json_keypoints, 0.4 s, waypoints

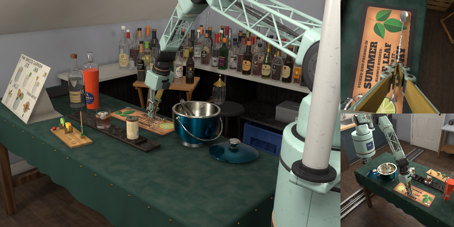R 1052 -331 790, 26 0 -97, 2 -100 0, 4. Base. Camera -292 931 1470, 65 -68 -35, -72 -70 1
{"arm": {"points": [1020.5, -331.6, 906.1, 1051.7, -319.2, 790.3, 1052.2, -343.0, 790.3]}, "base": [0.0, 0.0, 0.000]}

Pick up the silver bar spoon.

{"arm": {"points": [1021.3, -331.8, 907.1, 1052.7, -321.6, 791.3, 1053.0, -341.6, 791.3]}, "base": [0.0, -0.2, 0.000]}
